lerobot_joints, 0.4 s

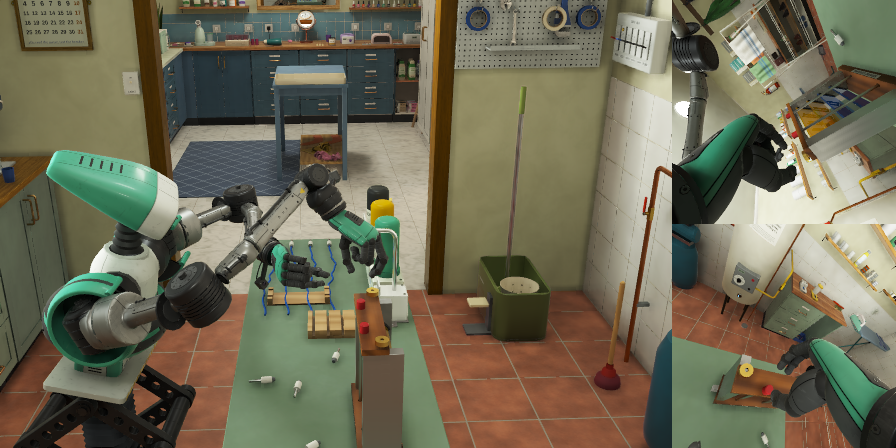R joints 126 25 -79 72 73 -99 56, 613 -110 345, -1 0 -100, 97 -24 -1, 32, tips 15 25 124, 24 71 125, 6 72 125, -10 40 65, -21 39 59. L joints 109 54 -90 133 18 -32 -6, 519 -11 272, 98 -18 -9, 18 98 -1, 15, tips 14 -26 124, 15 -69 125, 6 -43 74, -10 -40 66, -21 -39 60. Torso joints 189. Base. Camera 629 -1471 984, -5 93 -37, 100 5 -1
{"right_j1.pos": 126.3, "right_j2.pos": 24.5, "right_j3.pos": -78.7, "right_j4.pos": 71.8, "right_j5.pos": 72.8, "right_j6.pos": -99.1, "right_j7.pos": 56.4, "right_grip.pos": 33, "right_thumb_x.pos": 15.3, "right_thumb_y.pos": 24.6, "right_thumb_z.pos": 123.8, "right_index_x.pos": 23.8, "right_index_y.pos": 71.4, "right_index_z.pos": 125.1, "right_middle_x.pos": 6.4, "right_middle_y.pos": 71.9, "right_middle_z.pos": 124.8, "right_ring_x.pos": -9.9, "right_ring_y.pos": 40.2, "right_ring_z.pos": 65.2, "right_little_x.pos": -20.9, "right_little_y.pos": 39.4, "right_little_z.pos": 58.9, "left_j1.pos": 109.5, "left_j2.pos": 54.4, "left_j3.pos": -89.8, "left_j4.pos": 133.4, "left_j5.pos": 18.1, "left_j6.pos": -32.4, "left_j7.pos": -5.7, "left_grip.pos": 16, "left_thumb_x.pos": 14.5, "left_thumb_y.pos": -25.8, "left_thumb_z.pos": 124.2, "left_index_x.pos": 15.1, "left_index_y.pos": -68.7, "left_index_z.pos": 125.0, "left_middle_x.pos": 6.4, "left_middle_y.pos": -43.1, "left_middle_z.pos": 73.9, "left_ring_x.pos": -9.7, "left_ring_y.pos": -39.9, "left_ring_z.pos": 66.3, "left_little_x.pos": -21.5, "left_little_y.pos": -39.1, "left_little_z.pos": 59.6, "t1.pos": 188.8, "forward.pos": 0.0, "left.pos": 0.0, "turn_left.pos": 0.0}

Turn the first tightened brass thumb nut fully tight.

{"right_j1.pos": 121.4, "right_j2.pos": 37.6, "right_j3.pos": -75.0, "right_j4.pos": 71.1, "right_j5.pos": 78.4, "right_j6.pos": -89.1, "right_j7.pos": 28.5, "right_grip.pos": 38, "right_thumb_x.pos": 15.0, "right_thumb_y.pos": 21.1, "right_thumb_z.pos": 124.0, "right_index_x.pos": 23.8, "right_index_y.pos": 72.5, "right_index_z.pos": 125.1, "right_middle_x.pos": 6.4, "right_middle_y.pos": 72.0, "right_middle_z.pos": 124.8, "right_ring_x.pos": -9.9, "right_ring_y.pos": 40.2, "right_ring_z.pos": 66.6, "right_little_x.pos": -21.3, "right_little_y.pos": 39.5, "right_little_z.pos": 59.4, "left_j1.pos": 109.3, "left_j2.pos": 54.4, "left_j3.pos": -89.8, "left_j4.pos": 133.4, "left_j5.pos": 17.9, "left_j6.pos": -32.4, "left_j7.pos": -5.6, "left_grip.pos": 16, "left_thumb_x.pos": 14.7, "left_thumb_y.pos": -26.4, "left_thumb_z.pos": 124.2, "left_index_x.pos": 15.0, "left_index_y.pos": -68.4, "left_index_z.pos": 124.9, "left_middle_x.pos": 6.4, "left_middle_y.pos": -43.3, "left_middle_z.pos": 74.2, "left_ring_x.pos": -9.7, "left_ring_y.pos": -39.8, "left_ring_z.pos": 66.2, "left_little_x.pos": -21.3, "left_little_y.pos": -39.0, "left_little_z.pos": 59.3, "t1.pos": 189.5, "forward.pos": 0.0, "left.pos": 0.0, "turn_left.pos": 0.0}
